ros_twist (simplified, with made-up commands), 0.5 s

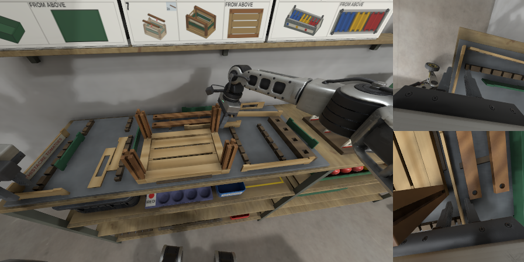R 565 -63 48, -4 19 -98, 98 20 0, 29. L 221 486 75, -4 19 -98, 98 19 0, 29. Base. Camera 121 6 425, 71 6 -70, 8 -100 0

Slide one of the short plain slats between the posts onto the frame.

right_twist: {linear: {x: 0.000, y: 0.002, z: -0.010}, angular: {x: 0.00, y: 0.00, z: 0.00}}
right_gripper: {position: 0.000}
left_twist: {linear: {x: 0.000, y: 0.000, z: 0.000}, angular: {x: 0.00, y: 0.00, z: 0.00}}
left_gripper: {position: 0.029}
cmd_vel: {linear: {x: 0.000, y: 0.000}, angular: {z: 0.000}}
